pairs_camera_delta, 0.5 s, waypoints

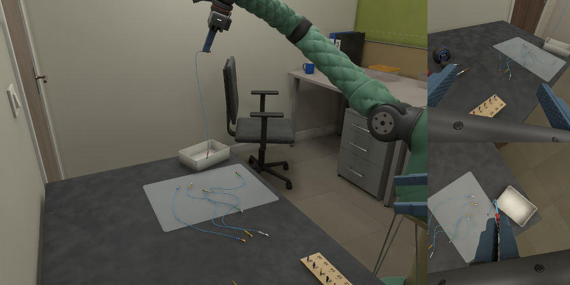R -24 -315 1128, -35 82 45, -5 -50 87, 5. L 372 101 671, -86 11 50, 45 -32 83, 110. Camera 637, -2 -91 -41

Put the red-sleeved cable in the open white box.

R: position x=+4 y=-41 z=+70 rotation rx=+0.1 ry=+0.1 rz=+0.0 grip=+1 | L: position x=-1 y=+0 z=+1
